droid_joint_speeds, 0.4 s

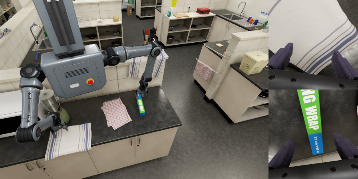R joints 12 93 -99 107 10 -14 101, 119 -529 1040, 22 0 -98, 23 97 5, 94. L joints -60 15 -3 118 -3 -63 44, 31 295 994, -9 9 -99, -45 89 12, 94. Torso joints 772. Base. Camera -846 -28 2139, 67 -29 -68, -41 -91 0

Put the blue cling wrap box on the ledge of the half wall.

[-0.27, -0.43, -0.21, -0.32, 0.78, -0.27, -0.12, 0.00, 0.00, 0.00, 0.00, 0.00, 0.00, 0.00, 0.00, 0.00, 0.000, 0.000, 0.000, 0.000]
